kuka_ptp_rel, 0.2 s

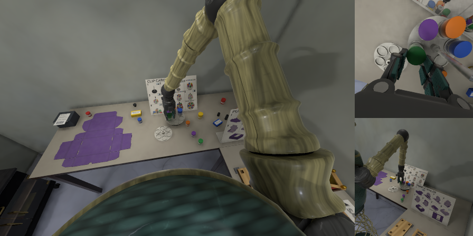R joints 125 1 18 102 -33 -29 31, 723 -74 112, -1 0 -100, 15 -99 0, 41. Torso joints 717. Base. Camera 127 -15 782, 64 -13 -76, -19 -98 0

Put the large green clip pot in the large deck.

PTP_REL {A1 -0.46, A2 -0.24, A3 -0.14, A4 -0.05, A5 -0.74, A6 0.63, A7 0.85}
GRIP(37.9)
